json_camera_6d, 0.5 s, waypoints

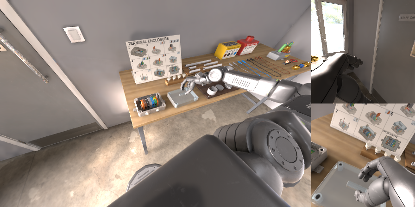R 195 -85 695, -32 70 64, -39 -71 58, 26, tips 15 27 124, 24 68 125, 6 69 125, -10 40 66, -21 39 59. L -536 110 41, -33 -11 94, 93 12 34, 96, tips 15 12 123, 21 -106 124, 4 -106 125, -13 -107 122, -28 -104 102. Base. Head -32 50. Camera 553, 0 -63 -78
{"right": {"position": [0.195, -0.085, 0.695], "rotation": [-0.863, 0.068, -0.501, -0.393, -0.714, 0.579], "gripper": 0.026, "thumb": [0.015, 0.027, 0.124], "index": [0.024, 0.068, 0.125], "middle": [0.006, 0.069, 0.125], "ring": [-0.010, 0.040, 0.066], "little": [-0.021, 0.039, 0.059]}, "left": {"position": [-0.536, 0.110, 0.041], "rotation": [0.144, -0.988, -0.063, 0.934, 0.115, 0.337], "gripper": 0.096, "thumb": [0.015, 0.012, 0.123], "index": [0.021, -0.106, 0.124], "middle": [0.004, -0.106, 0.125], "ring": [-0.013, -0.107, 0.122], "little": [-0.028, -0.104, 0.102]}, "base": [0.000, 0.000, 0.000], "head": [-0.565, 0.881]}

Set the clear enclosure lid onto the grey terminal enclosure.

{"right": {"position": [0.189, -0.072, 0.705], "rotation": [-0.866, 0.062, -0.496, -0.384, -0.718, 0.581], "gripper": 0.028, "thumb": [0.015, 0.025, 0.124], "index": [0.024, 0.067, 0.125], "middle": [0.006, 0.068, 0.125], "ring": [-0.010, 0.040, 0.066], "little": [-0.021, 0.039, 0.060]}, "left": {"position": [-0.537, 0.111, 0.041], "rotation": [0.144, -0.988, -0.060, 0.934, 0.116, 0.337], "gripper": 0.096, "thumb": [0.015, 0.012, 0.123], "index": [0.021, -0.106, 0.124], "middle": [0.004, -0.106, 0.125], "ring": [-0.013, -0.107, 0.122], "little": [-0.028, -0.104, 0.102]}, "base": [0.000, 0.000, 0.000], "head": [-0.564, 0.881]}
